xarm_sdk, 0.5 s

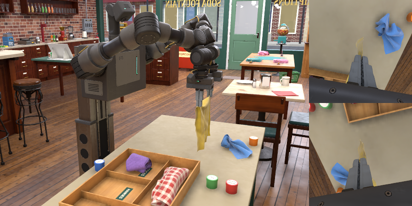R 564 -70 291, 0 0 -100, -99 -13 0, 2. L 540 126 290, 0 0 -100, 99 13 0, 2. Base. Camera 1060 -1307 657, -49 83 -26, 86 51 0
right.set_servo_cartesian([564.3, -70.4, 291.3, 179.8, 0.0, -82.3])
right.set_gripper_position(12)
left.set_servo_cartesian([539.8, 125.9, 289.6, -179.8, -0.1, 97.3])
left.set_gripper_position(15)
base.move(0.0, 0.0, 0.0)

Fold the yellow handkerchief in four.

right.set_gripper_position(31)
left.set_gripper_position(0)
